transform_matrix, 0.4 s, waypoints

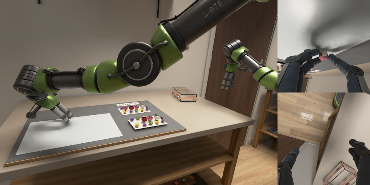R 559 -247 124, -1 0 -100, -42 91 0, 123, tips 0 -71 145, 12 70 146, -12 70 146. L 544 667 37, 29 -50 -82, 84 54 -3, 17, tips 0 19 145, 12 -18 146, -12 -13 147. Base. Camera -140 607 337, 90 -35 -28, -35 -94 4
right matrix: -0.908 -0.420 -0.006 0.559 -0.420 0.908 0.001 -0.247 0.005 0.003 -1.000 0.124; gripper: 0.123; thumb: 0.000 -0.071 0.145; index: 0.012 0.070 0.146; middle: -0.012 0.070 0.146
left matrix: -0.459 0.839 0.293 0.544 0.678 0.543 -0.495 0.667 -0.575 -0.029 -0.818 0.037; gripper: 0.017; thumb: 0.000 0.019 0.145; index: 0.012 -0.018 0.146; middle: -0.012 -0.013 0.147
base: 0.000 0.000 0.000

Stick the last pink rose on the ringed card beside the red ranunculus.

right matrix: -0.908 -0.420 -0.005 0.559 -0.420 0.908 0.002 -0.246 0.004 0.004 -1.000 0.124; gripper: 0.124; index: 0.012 0.070 0.147; middle: -0.012 0.070 0.147
left matrix: -0.459 0.839 0.292 0.544 0.677 0.543 -0.496 0.668 -0.575 -0.030 -0.818 0.036; gripper: 0.016; thumb: 0.000 0.020 0.145; index: 0.012 -0.017 0.146; middle: -0.012 -0.011 0.146
